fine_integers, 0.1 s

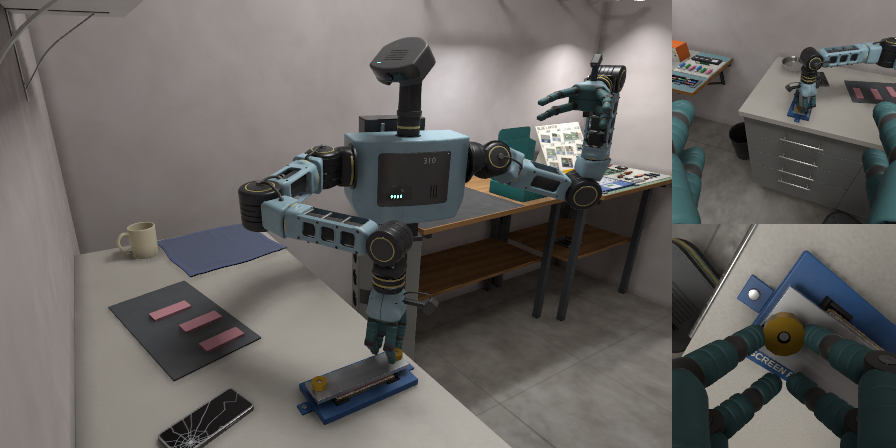R 506 -180 921, 0 0 -100, 83 -55 0, 21, tips 19 -18 131, 19 19 132, -19 9 129, -19 -9 129. L 289 301 1330, 55 -78 -29, -81 -58 4, 112, tips 19 66 131, 19 -66 131, -19 -66 131, -19 66 131. Base. Camera 1184 -394 1440, -92 16 -35, 17 98 -1
50555,-17995,92102,-27659,-14852,-33,2057,1880,-1823,13118,1857,1854,13187,-1857,918,12884,-1857,-922,12869,28945,30080,133015,19267,-9570,13931,11170,1857,6612,13103,1857,-6616,13100,-1857,-6616,13100,-1857,6615,13100,0,0,0

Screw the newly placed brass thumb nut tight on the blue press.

50202,-17620,92092,-29608,-10453,-25,365,1881,1231,11231,1857,-2651,9740,-1857,-2506,10069,-1857,2500,10062,29036,30067,132999,19269,-9576,13940,11170,1857,6612,13103,1857,-6616,13100,-1857,-6616,13100,-1857,6616,13100,-4,4,0
